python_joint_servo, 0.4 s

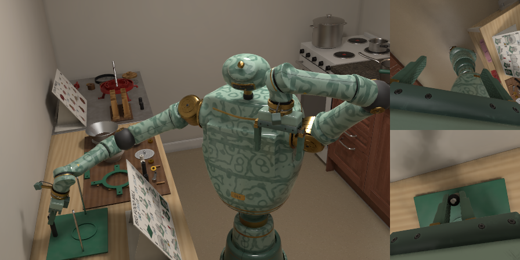R joints 51 57 -43 55 -151 76 21, 536 -636 101, 28 -32 -90, -74 -67 0, 19. L joints 162 44 -119 102 -88 125 -173, 356 233 545, 7 0 -100, 0 -100 0, 110. Torso joints 386. Base. Camera 1330 596 1168, -74 -48 -47, -52 85 -6
right.servo_j([0.894, 0.993, -0.755, 0.958, -2.636, 1.325, 0.367])
right.gripper.move(0.019)
left.servo_j([2.836, 0.760, -2.072, 1.784, -1.540, 2.188, -3.012])
left.gripper.move(0.110)
torso.move(0.386)
base.move(0.000, 0.000, 0.000)

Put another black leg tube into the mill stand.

right.servo_j([0.891, 0.985, -0.755, 0.945, -2.634, 1.313, 0.369])
right.gripper.move(0.045)
